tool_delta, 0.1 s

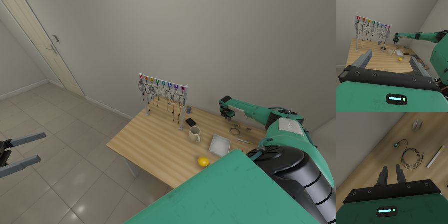R 512 705 645, 41 91 1, 39 -16 -91, 24. L -403 317 175, 79 15 59, 61 -18 -77, 110. Base. Head -29 44. Camera 782, 0 69 72, 100 0 0

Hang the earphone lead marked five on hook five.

R532528501507501501500 L500501500500500500500 B500500500
